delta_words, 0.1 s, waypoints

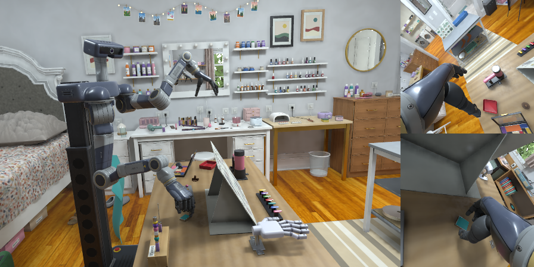R -91 565 1038, 0 100 0, 83 0 -55, 26, tips 15 18 124, 15 75 126, 6 43 74, -10 40 66, -21 39 60. L 30 109 1578, 0 100 0, -100 0 0, 96, tips 15 12 123, 21 -106 124, 4 -106 125, -13 -107 122, -28 -104 102. Base. Camera 595, -1 21 98, 100 5 0

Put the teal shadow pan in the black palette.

R left 1 down 16 cw 1 open 1t500500500i500499500m500500500l500500500 L right 0 tipaway 0 B500500500
